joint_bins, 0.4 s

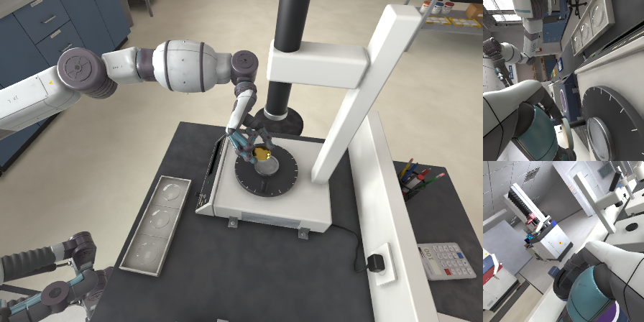R joints 99 116 -13 144 -115 103 -26, 420 -542 417, 91 -25 -34, -28 -96 -2, 119, tips 21 -14 152, 30 130 154, 6 130 155. L joints 143 -7 -122 33 -165 -86 -162, 850 -304 185, 14 -86 -49, 99 17 -2, 31, tips 20 -23 153, 22 -92 155, 8 -56 78. Torso joints 287. Camera 553 -608 701, 36 48 -80, 81 -59 1

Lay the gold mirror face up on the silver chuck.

128 128 128 128 128 128 128 255 128 128 128 128 128 128 128 128 128 123 123 126 108 128 116 129 35 128 128 128 128 128 128 128 128 128 128
